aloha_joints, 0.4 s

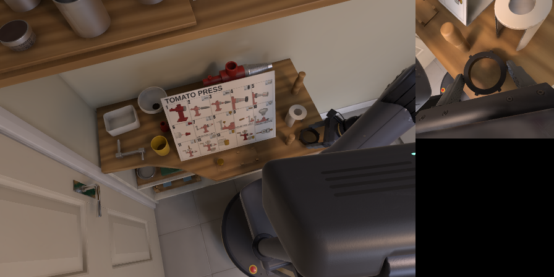R joints 62 39 114 39 56 28, 287 -175 37, 31 52 -79, 86 -51 0, 83. Torso joints 570. Base. Camera -21 281 974, 41 -4 -91, -25 -97 -7
[1.076, 0.681, 1.991, 0.686, 0.971, 0.483, 0.75, 0.570, 0.000, 0.000, 0.000]

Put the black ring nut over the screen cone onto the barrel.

[1.077, 0.668, 1.989, 0.680, 0.985, 0.493, 0.66, 0.570, 0.000, 0.000, 0.000]
